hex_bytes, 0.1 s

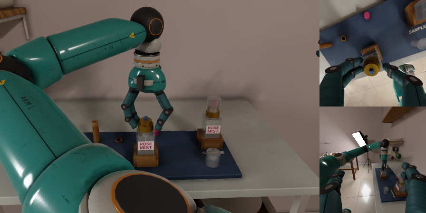R 347 108 457, -100 7 0, 0 -2 100, 126, tips 0 -75 146, 12 74 147, -12 74 147. L -27 305 561, 0 100 0, 94 0 -35, 44, tips 0 31 145, 12 -30 147, -12 -30 147. Base. Camera 430, 1 42 91, 100 -2 0

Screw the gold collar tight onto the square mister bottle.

8008008008008008000008008008008008008008008008008058037FF7F3807569A6A800800800800800800800800800800800800
